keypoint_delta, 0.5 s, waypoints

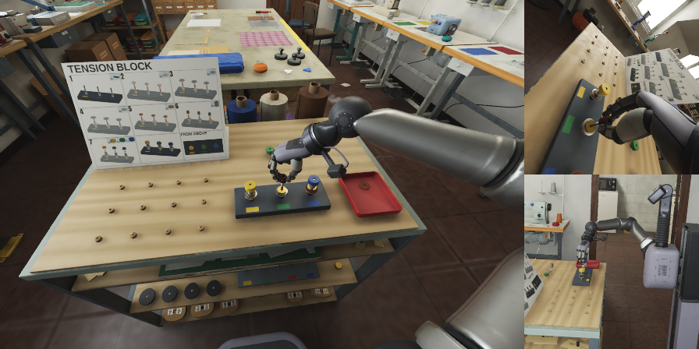R 52 365 331, -2 100 1, -96 -2 29, 10, tips 12 28 104, 20 51 105, 5 51 105, -8 35 48. Base. Head -7 47. Camera 472, 0 73 68, 100 0 0

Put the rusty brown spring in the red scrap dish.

R591485512491499501511500495t501509497i499495499m500496498r500500500 B500500500
